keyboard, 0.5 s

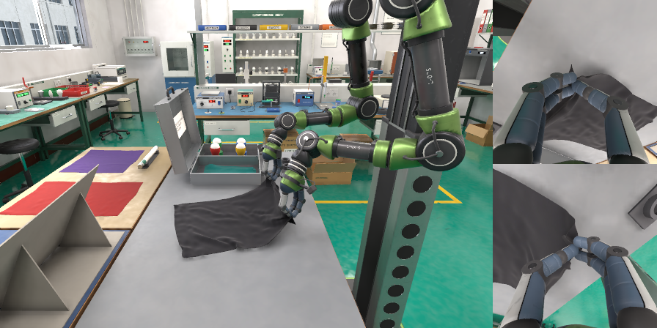R 102 529 1117, 1 100 0, 75 0 67, 0, tips 0 -3 140, 12 7 144, -12 6 143. L 143 529 841, -1 100 -1, -78 -1 -63, 0, tips 0 4 141, 12 -6 144, -12 -7 145. Base. Camera 634, 0 39 92, 100 1 0

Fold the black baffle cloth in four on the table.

R> d51 f53 w12 q2 L> d53 f54 w2 q1
